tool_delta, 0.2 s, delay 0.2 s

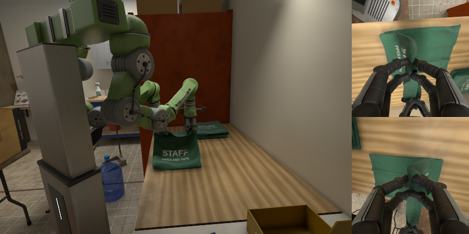R 65 337 1015, -2 99 17, 14 17 -98, 0, tips 18 -9 145, 18 7 144, -18 4 143, -18 -5 144. L -96 337 995, 16 98 13, 3 -14 99, 1, tips 18 9 145, 18 -8 144, -18 -8 144, -18 8 144. Base. Camera 533, -1 25 97, 100 5 0

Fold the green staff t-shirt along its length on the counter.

R501499501500500500499t500520489i500471482m500474484r500527484 L499501501500500500499t500481490i500527484m500528483r500472483 B499499500
